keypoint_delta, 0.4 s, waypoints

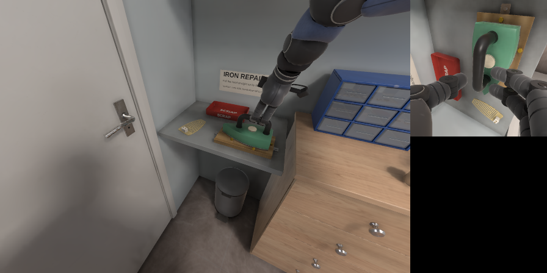R 201 267 491, -2 86 50, -38 46 -80, 35, tips 0 -29 175, 15 28 177, -15 28 177. Base. Camera 1302, 0 62 79, 100 0 0

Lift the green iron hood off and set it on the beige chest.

R498540523493509487507491517t500511501i500488500m500488500 B499501500
